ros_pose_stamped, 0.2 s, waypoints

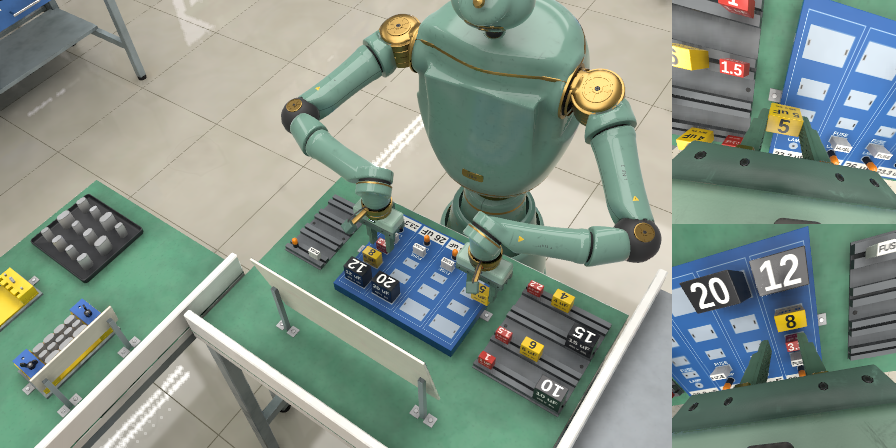R 456 -83 92, -1 1 -100, -5 -100 0, 38. L 454 180 81, -1 0 -100, -6 -100 0, 41. Base. Camera 1229 506 1333, -47 -44 -76, -57 81 -12
right_pose: {position: {x: 0.4559, y: -0.0833, z: 0.0922}, orientation: {x: -1.000, y: 0.026, z: 0.003, w: 0.002}}
right_gripper: {position: 0.0376}
left_pose: {position: {x: 0.4540, y: 0.1796, z: 0.0809}, orientation: {x: -1.000, y: 0.029, z: 0.006, w: 0.000}}
left_gripper: {position: 0.0408}
base: {forward: 0.0000, left: 0.0000, turn_left: 0.000}

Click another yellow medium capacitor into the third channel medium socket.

right_pose: {position: {x: 0.4758, y: -0.1433, z: 0.0877}, orientation: {x: -1.000, y: 0.029, z: 0.006, w: 0.001}}
right_gripper: {position: 0.0257}
left_pose: {position: {x: 0.4611, y: 0.1250, z: 0.0824}, orientation: {x: -1.000, y: 0.028, z: 0.002, w: -0.001}}
left_gripper: {position: 0.0309}
base: {forward: -0.0002, left: -0.0004, turn_left: 0.000}
